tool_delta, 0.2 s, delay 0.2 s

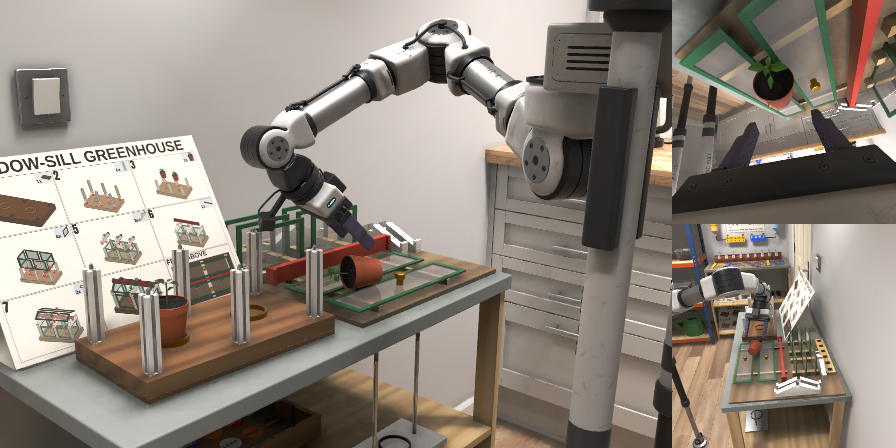R 33 330 1225, 61 71 35, -49 -1 87, 74. Base. Camera 446, 0 25 97, 100 -1 0

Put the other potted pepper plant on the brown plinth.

R504496498497500505500 B500500500
